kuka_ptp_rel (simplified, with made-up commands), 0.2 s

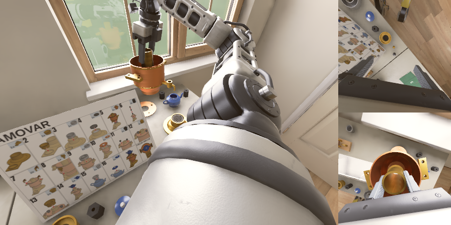R joints 119 91 -91 99 -89 104 11, 370 -505 344, 25 -2 -97, -6 -100 0, 48. L joints 106 34 -85 107 -73 100 -105, 390 102 320, 0 0 -100, 0 100 0, 110. Torso joints 399. Base. Head -66 43. Camera 75 -76 527, 30 -66 -69, -91 -41 0

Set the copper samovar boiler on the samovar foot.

R: PTP_REL {A1 6.40, A2 8.73, A3 -3.94, A4 9.03, A5 -2.32, A6 3.05, A7 6.65}
R: GRIP(37.9)
L: PTP_REL {A1 -0.06, A2 0.02, A3 -0.03, A4 0.06, A5 -0.06, A6 -0.06, A7 0.02}
